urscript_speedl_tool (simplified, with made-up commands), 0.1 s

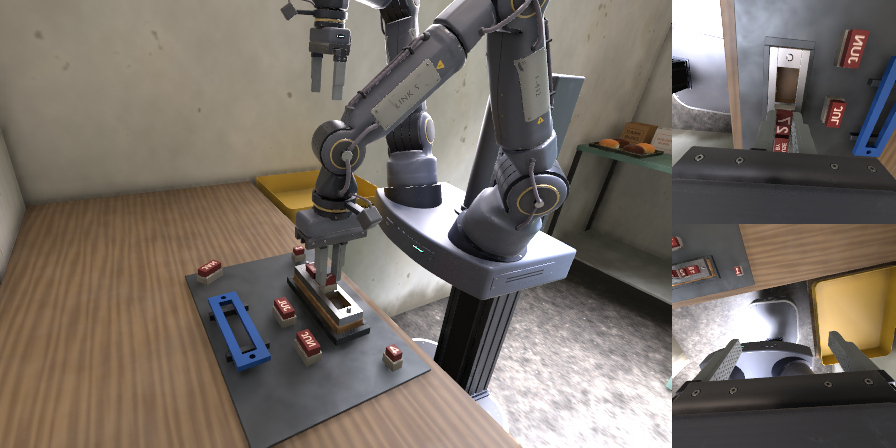R -15 92 864, 0 100 0, -41 0 91, 110. L 13 359 542, 0 100 0, -86 0 -51, 19. Camera 1295, 3 43 90, 100 -7 0

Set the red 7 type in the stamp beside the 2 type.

right: speedl(in_tool([0.000, 0.000, 0.000, 0.00, 0.00, 0.00]), a=5)
right: rq_move(0)
left: speedl(in_tool([0.001, -0.002, 0.044, 0.00, 0.00, 0.00]), a=5)
left: rq_move(255)
